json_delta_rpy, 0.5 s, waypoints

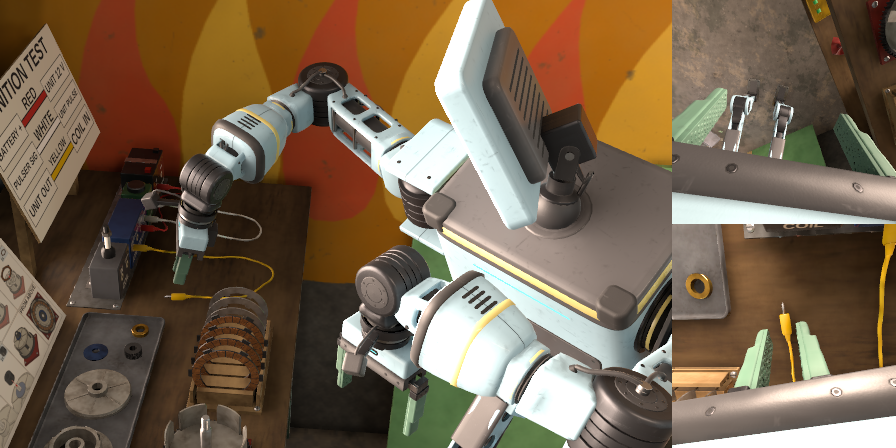R 342 -595 886, 20 -15 -97, -60 -80 0, 26. L 431 -39 1034, 0 0 -100, 0 -100 0, 110. Base. Camera 1122 470 1902, -62 -55 -56, -69 72 7

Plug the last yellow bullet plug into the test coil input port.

{"right": {"position": {"x": 0.0, "y": 0.5, "z": -49.3}, "rotation": {"roll": 0.0, "pitch": 0.0, "yaw": -3.7}}, "left": {"position": {"x": 0.1, "y": 0.0, "z": 0.0}}, "base": {"forward": -0.1, "left": 0.0, "turn_left": 0.0}}
